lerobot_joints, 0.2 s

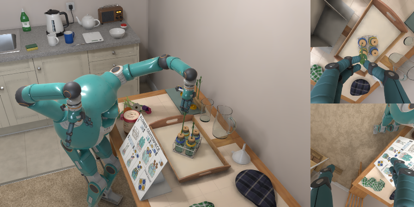R joints 51 147 -12 93 -36 108 96, 283 -429 505, 0 0 -100, 0 100 0, 126, tips 0 -75 146, 12 74 147, -12 74 147. L joints 127 54 -81 69 -71 102 126, 574 166 352, 0 0 -100, 14 99 0, 3, tips 0 10 144, 12 -11 144, -12 -10 147. Torso joints 429. Base. Camera 1044 -1218 1454, -35 72 -59, 89 46 2
{"right_j1.pos": 50.5, "right_j2.pos": 146.6, "right_j3.pos": -12.5, "right_j4.pos": 93.1, "right_j5.pos": -36.3, "right_j6.pos": 108.5, "right_j7.pos": 95.8, "right_grip.pos": 100, "right_thumb_x.pos": 0.0, "right_thumb_y.pos": -74.9, "right_thumb_z.pos": 145.6, "right_index_x.pos": 11.5, "right_index_y.pos": 73.6, "right_index_z.pos": 146.7, "right_middle_x.pos": -11.5, "right_middle_y.pos": 73.6, "right_middle_z.pos": 146.7, "left_j1.pos": 126.5, "left_j2.pos": 54.1, "left_j3.pos": -81.0, "left_j4.pos": 68.7, "left_j5.pos": -71.0, "left_j6.pos": 101.9, "left_j7.pos": 125.8, "left_grip.pos": 3, "left_thumb_x.pos": 0.0, "left_thumb_y.pos": 10.1, "left_thumb_z.pos": 144.4, "left_index_x.pos": 11.5, "left_index_y.pos": -10.9, "left_index_z.pos": 143.9, "left_middle_x.pos": -11.5, "left_middle_y.pos": -10.1, "left_middle_z.pos": 146.9, "t1.pos": 428.8, "forward.pos": 0.0, "left.pos": 0.0, "turn_left.pos": 0.0}

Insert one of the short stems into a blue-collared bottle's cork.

{"right_j1.pos": 50.5, "right_j2.pos": 146.6, "right_j3.pos": -12.4, "right_j4.pos": 93.1, "right_j5.pos": -36.3, "right_j6.pos": 108.5, "right_j7.pos": 95.8, "right_grip.pos": 100, "right_thumb_x.pos": 0.0, "right_thumb_y.pos": -74.9, "right_thumb_z.pos": 145.6, "right_index_x.pos": 11.5, "right_index_y.pos": 73.6, "right_index_z.pos": 146.8, "right_middle_x.pos": -11.5, "right_middle_y.pos": 73.6, "right_middle_z.pos": 146.8, "left_j1.pos": 126.2, "left_j2.pos": 55.1, "left_j3.pos": -80.9, "left_j4.pos": 70.1, "left_j5.pos": -71.0, "left_j6.pos": 101.6, "left_j7.pos": 126.1, "left_grip.pos": 0, "left_thumb_x.pos": 0.0, "left_thumb_y.pos": 6.1, "left_thumb_z.pos": 142.9, "left_index_x.pos": 11.5, "left_index_y.pos": -4.1, "left_index_z.pos": 141.1, "left_middle_x.pos": -11.5, "left_middle_y.pos": -10.3, "left_middle_z.pos": 147.2, "t1.pos": 428.8, "forward.pos": 0.0, "left.pos": 0.0, "turn_left.pos": 0.0}
